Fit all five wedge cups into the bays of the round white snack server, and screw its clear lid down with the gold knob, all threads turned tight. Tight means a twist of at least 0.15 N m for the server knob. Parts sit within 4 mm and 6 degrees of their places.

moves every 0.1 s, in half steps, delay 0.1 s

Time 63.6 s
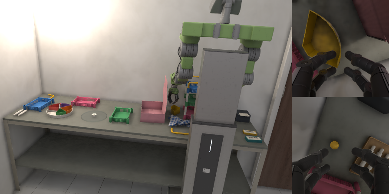C520 R675685738500600500535499406044t518470647i518530647m482529646r482470646e674615661 L575695752500600499414500551016t518516647i518484647m482484646r482516647e576613677

R487566508502496502500
R498544502
R502520498
R502506498
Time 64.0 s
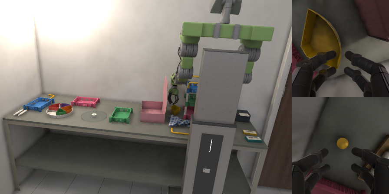C520 R672697739500600500538500407044t518470647i518530647m482529646r482470646e673616664 L576695752500600500414500551016t518516647i518484647m482484646r482516647e576613676

hold
hold
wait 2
R502498498 L500498498
hold
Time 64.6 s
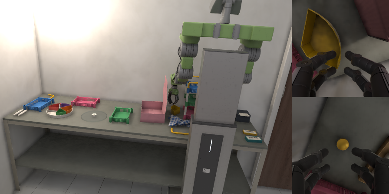C520 R672697740500600500538500407044t518470647i518530647m482529646r482470646e673616664 L576695752500600500414500551016t518516647i518484647m482484646r482516647e576613677

R502498498
L500498500
hold
hold
R503508494 L499508494500504500500
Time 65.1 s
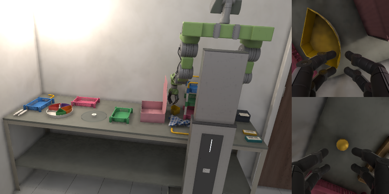C520 R673697740500600500538500407044t518470647i518530647m482529646r482470646e673616664 L575695752500600500414500551016t518516647i518484647m482484646r482516647e576613677

R507522489 L497518490500506500500
R505536491 L497528492
R502540496 L500532496
R500538498 L500530498
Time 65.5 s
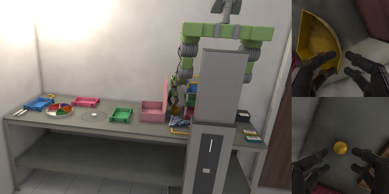C520 R673704738500600500537500407044t518470647i518530647m482529646r482470646e674617665 L575701751500600500415500553016t518516647i518484647m482484646r482516647e575614678

R500528500 L500524498
R500512498500500500500 L500510500
R502502496
hold
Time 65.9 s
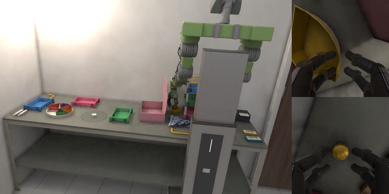C520 R673708739500600500538500407044t518470647i518530647m482529646r482470646e674618666 L575704751500600500415500553016t518516647i518484647m482484646r482516647e575614679

L502498496
hold
hold
Rt500505500i500495500m500496500r500505500 Lt500494500i500506500m500505500r500494500
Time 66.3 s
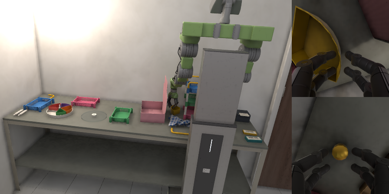C520 R674708738500600500538500407044t518470647i518530647m482529646r482470646e674618666 L575704751500600500415500553016t518516647i518484647m482484646r482516647e575614678

hold
Rt500505500i500495500 Lt500494500i500506500m500505500r500494500
Rt500505500i500495500m500496500r500504500 Lt500494500i500506500m500505500r500494500
Rt500504500i500495500r500504500 Lt500495500i500506500m500505500r500494500
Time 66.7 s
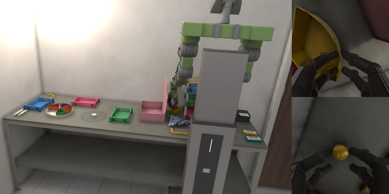C520 R674708738500600500538500407032t518476647i518524647m482525646r482476646e674618666 L575704751500600500415500553002t518508647i518491647m482490647r482509647e575614678

Rt500503500m500496500r500504500 Lt500498499i500503499m500505500
Rt500504499i500495498m500496499r500505499 Lt500493496i500511495m500509496r500490495
Rt500512496i500483494m500485495r500515495 Lt500481489i500528483m500525485r500473483
Rt500518493i500474489m500477491r500523490 Lt500471481i500540470m500538471r500460469
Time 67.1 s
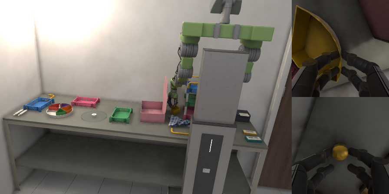C520 R674708738500600500538500407026t518479646i518521646m482518645r482483645e674618666 L575705751500600500415500553000t518506646i518493647m482492646r482506647e575614678

Rt500515494i500478492m500484494r500516493 L500498498t500469479i500543466m500541467r500458466
R500488498t500513496i500482494m500496499r500504499 L500488498r500459467
R500472498t500510497i500486496m500503502r500497502 L500468498m500540469
R502444496t500507498i500490497m500506503r500494503 L500440498
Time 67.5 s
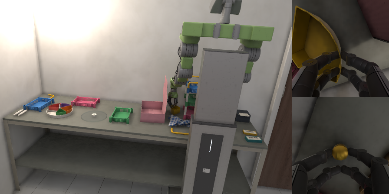C520 R673706738500600500538500407025t518480646i518521646m482508641r482493641e674618665 L575702751500600500415500553000t519505646i518493646m482493646r482505646e575614677

R505412493t500506498i500492498m500508503r500492503e501498492 L500406498e500490484
R518398486500504500500t500505499i500493499m500508503r500492503 L502386496
R543398473500512500500t500504499i500495499m500506502r500494502 L502380496
R569420456498520500500t500503500i500495499m500505502r500495502 L500378498
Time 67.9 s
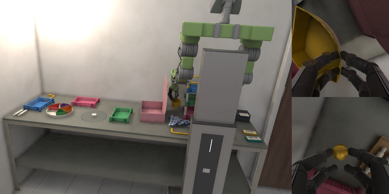C520 R678686736500600501534501406027t518479647i518522647m482516645r482485645e675617658 L575679751500600501415499553000t519505646i518493646m482493646r482505646e576611673

R590454441498526500500t500503499i500496499 L500378500
R601480430498534500500t500503499m500503501r500497501 L500380500
R604494426498544500500i500497499 L502380498
R604500424498550498500t500502499m500502500 L500376498
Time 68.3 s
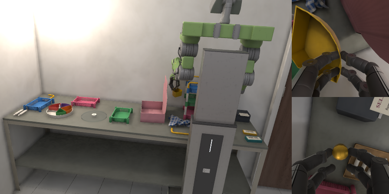C520 R699679722499600501509501400027t518479647i518522647m482520646r482481646e680618647 L575653751500600501415499553000t519505646i518493646m482493646r482505646e575601674

R601500420498550498500r500499500 L498378498
R601500418498552498500 L488378503498490498500
R597500414498552498500t500503500i500496499m500499500 L469378510498472498500
R597500412498552498500t500505499i500493498m500496499r500503499 L440380519500446500500
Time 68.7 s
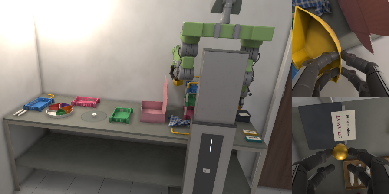C520 R720679705499600500471500404028t518479647i518522647m482521646r482480646e682619638 L572627752500600500411500545000t519505646i518493646m482493646r482505646e574585677

R594500411500552498500t500506499i500492498m500495499r500505499e507504487 L410388526500420500500e465410542
R592500409500552498500t500505498i500493498m500498499r500503499e505504487 L387412529498412498500e451432550
R588500407498552498500t500503499i500495499m500501500r500499500e505504491 L374444525500422500500e443456545
R586500404498552498500 L369474517500444500500
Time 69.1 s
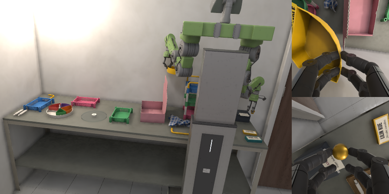C520 R740679686499600501437500422027t518479647i518522647m482518645r482484645e684620633 L549608758501600500401501487000t519505646i518493646m482493646r482505646e564570686

R585500402498552498500i500496499m500503501 L368490507500472500500
R583500400498550498500t500502499r500498501 L369498495502490502500
R581500398498546498500i500496499 L371500485
R577500401498540498500i500497499 L372500474
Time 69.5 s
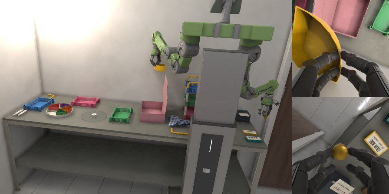C520 R758679665500600501414500450027t518479647i518522647m482520646r482481646e689620631 L520607758501600500404501473000t519505646i518493646m482493646r482505646e550567690

R570502405498532500500m500501500r500499500 L373500466
R555502421500524500500i500496499m500500499r500500499 L376502458
R538500445500516498500t500504499i500495498m500499499r500501499 L379502447500502502500
R521500469498508498500t500505499i500493498m500497499r500503499 L389502444
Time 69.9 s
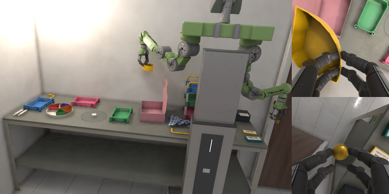C520 R770679649500600501406500467027t518479647i518522647m482520645r482481646e696619629 L493607749501600500404501474000t519505646i518493646m482493646r482505646e536566689

R509500487t500507498i500490497m500495499r500505499 L403502443
Rt500507498i500489497m500494499r500506499 L426502452
Rt500506498i500491497m500497499r500503499e496476498 L456500471
Rt500505498i500493498m500501500r500499500 L482512484
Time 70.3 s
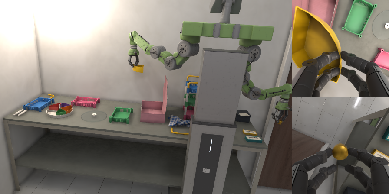C520 R771679648500600500405500468026t518479647i518521647m482515644r482486645e697618629 L477607739501600500403501474000t519505646i518493646m482493646r482505646e527566685

R502500498t500504499i500495499m500503501r500497501 L497530492
Rt500503499m500504501r500496501 L504558498
Ri500496499m500504501r500496501 L504586500
Rt500503499i500496499 L502604498
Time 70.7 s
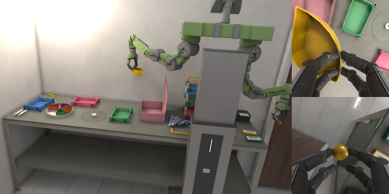C520 R771679647500600500405500468027t518479647i518522647m482519645r482483645e696618629 L476620739500600500403500474000t519505646i518493646m482493646r482505646e528575685

L500608498
Rt500504499i500494499m500499500r500501500 L500606498
Rt500505498i500493498m500497499r500503499 L502604498
Rt500505499i500492498 L502586498
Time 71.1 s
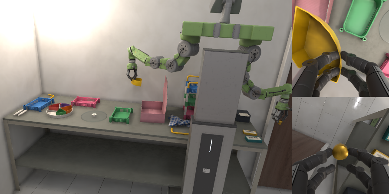C520 R771679648500600500405500468027t518479647i518522647m482519645r482482645e696618629 L476644739501600500403501474000t519505646i518493646m482493646r482505646e529588683

Ri500493498 L502558498
Rt500504499i500494498m500500501r500500501 L502530498t500471480m500541468
Ri500495499m500502501r500499501
Rt500503499r500498501
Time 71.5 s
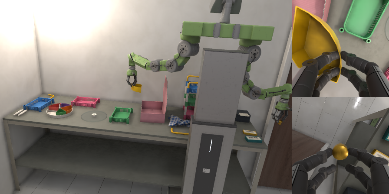C520 R771679648500600500405500468027t518479647i518522647m482518646r482483646e696618629 L476652739500600500403500474000t519505645i518493646m482493646r482505646e529592683

Ri500496499m500502500r500498500
Rt500502499i500496499m500502500r500498500
Ri500497499r500498500 B500501500
B499504500
Rt500504499i500494498m500499500r500501500 B499508500
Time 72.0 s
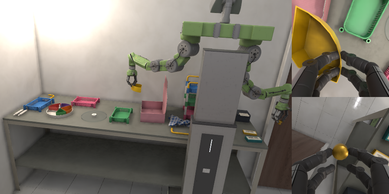C520 R771679648500600500405500468028t518479647i518522647m482520646r482481646e696618629 L476652739500600500403500474000t519505645i518493646m482493646r482505646e529592683

Rt500506499i500491498m500496499r500505499 B498512500
Rt500507498i500490497m500494498r500506498 B497517500
Rt500506498m500496499r500504499 B496521500
Rt500505498i500493498m500500501r500499500 B496525500
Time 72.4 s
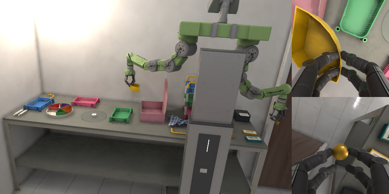C520 R764679647500600500405500468026t518479647i518522647m482516644r482486644e689618628 L469652739500600500403500474000t519505645i518493646m482493646r482505646e522592682

Rt500504499i500494498m500503501r500497501 B496529500
Rt500503499i500495499m500503501r500496501 B495533500
Ri500496499m500503501 B494536500
Rt500503499r500498501 B493540500
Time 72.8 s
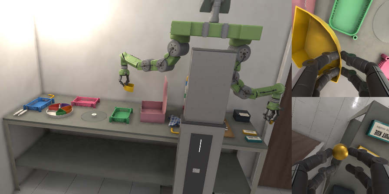C520 R750679647500600500405500468027t518479647i518522647m482519646r482482645e675618628 L455652738500600500403500474000t519505645i518493646m482493646r482505646e507592682

Rt500502499i500497499m500502500 L498500496 B493543500
Rm500502500r500498500 B493546500
B492549500
Rt500504499i500494498m500498499r500502499 Lt499471481 B491552500
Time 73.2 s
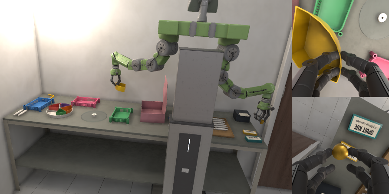C520 R729679645500600500405500468028t518479646i518522647m482521646r482481646e654618627 L434652737500600500403500474000t519505645i518493646m482493646r482505646e487592681

Rt500508498i500489497m500493498r500507498 B491555500
Rt500510497i500487496m500491497r500509497 B491557500
Rr500507498 B491559499
Rt500506498i500490497m500499500r500501500 B490560499
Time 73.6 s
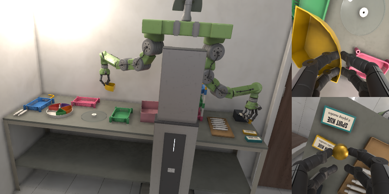C520 R704679644500600500405500468026t518480646i518521647m482513643r482488643e629618626 L409652736500600500403500474000t518505646i518493646m482493646r482505646e462592680

Rt500505499i500492498m500503502r500497502 B490562500
Rt500504499i500494498m500505502r500495502 B489563500
Rt500503499m500505501r500495501 B489565500
Ri500496499m500504501r500496501 B489565500
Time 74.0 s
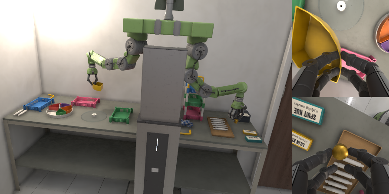C520 R676679642500600500405500468027t518479647i518522647m482517645r482484645e601618624 L381652735500600500403500474000t518505646i518493646m482493646r482505646e434592678

Rt500503499m500503501r500497501 B490566500
Ri500497500m500503501r500497501 B490566500
B489565500
Rt500502499 B489565500
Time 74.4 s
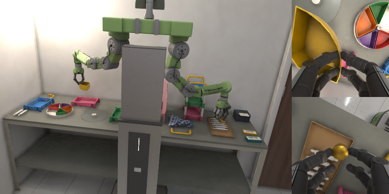C520 R647679641500600500405500468027t518479647i518522647m482520646r482481646e572618623 L352652733500600500403500474000t518505646i518493646m482493646r482505646e405592677

Rt500502500 B489565500
Ri500496499 B490564500
Rt500503499i500494498m500499499r500501499 B490562500
Ri500495499m500499500r500501500 B490561500
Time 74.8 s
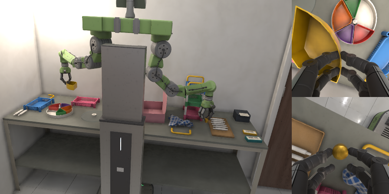C520 R618679640500600500405500468027t518479647i518522647m482520646r482481646e543618621 L323652732500600500403500474000t518505646i518493646m482493646r482505646e376592676

Rt500503499i500496499 B490559500
B491557500
Ri500495498 B491555499
B492553499
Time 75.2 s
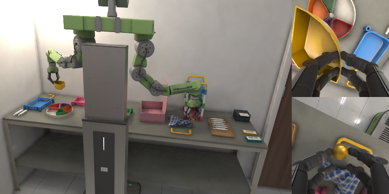C520 R593679638500600500405500468027t518479647i518522647m482520646r482482646e518618620 L298652731500600500403500475000t518505646i518493646m482493646r482505646e351592675

Ri500496499m500501500r500499500 B492550500
Ri500497499 B492547501
Rt500502499 B492544500
B493541499
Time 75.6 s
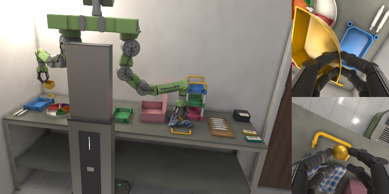C520 R571679637500600500405500468027t518479647i518522647m482521646r482481646e497618619 L276652730500600500403500475000t518505646i518493646m482493646r482505646e330592673

Rt500503499i500495499m500499500r500501500 B494537500
Rt500506499i500492498m500496499r500504499 B495533500
Rt500507498i500490497m500494498r500506498 B496529500
B496526500
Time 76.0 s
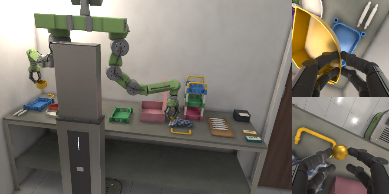C520 R556679637500600500405500468026t518479647i518521647m482517645r482484645e482618618 L261652729500600500403500475000t518505646i518493646m482493646r482505646e315592673

Rt500505499i500493498m500499500r500501500 B496522500
Rt500504499i500494499m500503501r500497501 B497518500
Rt500503499i500495499m500504501r500496501 B498514500
Ri500496499 B498510500
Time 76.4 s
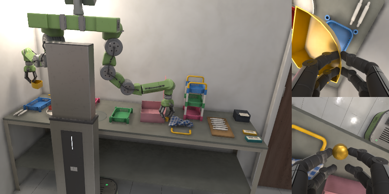C520 R548679636500600500405500468027t518479647i518522647m482518645r482484645e473618618 L253652729500600500403500475000t518505646i518493646m482493646r482505646e306592673

Rt500503499m500503501r500497501
Rt500502500i500497499
hold
Rm500501500r500499500 Lt500472482i500543466m500541467
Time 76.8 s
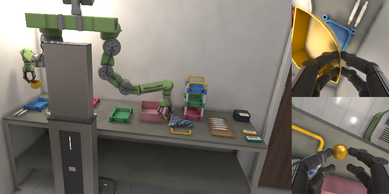C520 R547679636500600500405500468028t518478647i518522647m482520646r482481646e472618618 L252652729500600500403500475000t518505646i518493646m482493646r482505646e305592672

Rm500501500r500499500
hold
hold
L513508486
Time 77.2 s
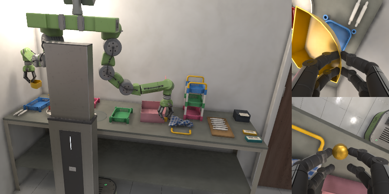C520 R547679636500600500405500468028t518478647i518522647m482521646r482480646e472618618 L252652729500600500403500475000t518505646i518493646m482493645r482505646e305592672

L531520474500498500500
Rt500502499 L559538455500496500500
L581552436500494500500
Ri500498499 L596564423500492498500
